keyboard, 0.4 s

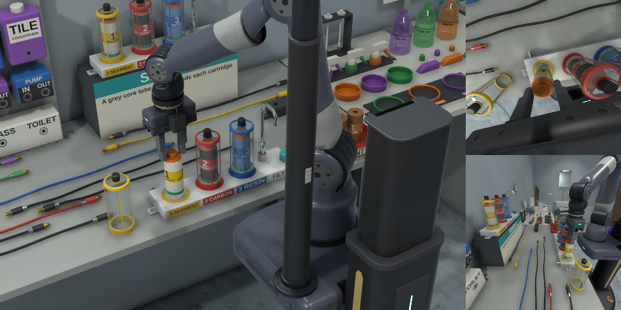R -156 998 1430, 0 100 1, 83 0 56, 40. Base. Camera 1949, -1 58 82, 100 2 0

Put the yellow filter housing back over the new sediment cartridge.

> a6 r36 s4 q1 z9
